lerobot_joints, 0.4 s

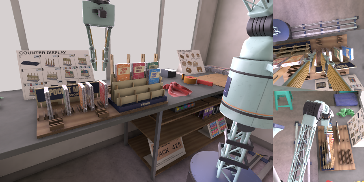R joints -38 44 94 -3 41 -94, 701 513 239, 4 -1 -100, 72 70 3, 23. Torso joints 251. Base. Camera 258 1009 354, 42 -84 -34, -89 -46 4
{"j1.pos": -38.2, "j2.pos": 44.1, "j3.pos": 93.6, "j4.pos": -3.1, "j5.pos": 40.6, "j6.pos": -93.6, "grip.pos": 13, "t1.pos": 251.4, "forward.pos": 0.0, "left.pos": 0.0, "turn_left.pos": 0.0}

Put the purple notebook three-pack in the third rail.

{"j1.pos": -35.6, "j2.pos": 51.1, "j3.pos": 84.6, "j4.pos": -0.3, "j5.pos": 43.9, "j6.pos": -112.6, "grip.pos": 13, "t1.pos": 251.4, "forward.pos": 0.0, "left.pos": 0.0, "turn_left.pos": 0.0}
